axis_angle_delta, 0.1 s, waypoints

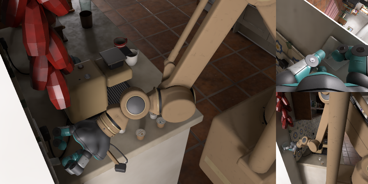R 221 605 1178, 0 88 -47, 0 47 88, 28, tips 0 -3 115, 30 17 97, -30 17 96. Camera -181 653 1799, 59 -37 -72, -52 -86 1

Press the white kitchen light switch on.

position: -0.1 1.8 0.5; rotation: 0.39 0.89 0.25 0.4; thumb: 0.0 0.1 0.0; index: 0.0 0.0 0.0; middle: -0.1 0.0 0.1
